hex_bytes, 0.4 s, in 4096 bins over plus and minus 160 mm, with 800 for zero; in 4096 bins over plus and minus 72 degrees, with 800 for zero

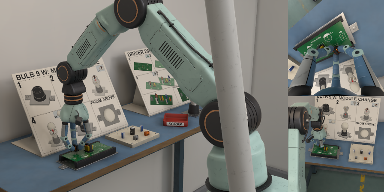R -224 557 1359, 1 100 0, -98 1 21, 13, tips 0 -15 146, 12 7 146, -13 7 147. Camera 607, 0 27 96, 100 0 0

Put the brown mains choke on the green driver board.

8037FE839800800800FF28008008008008008008027F27FF
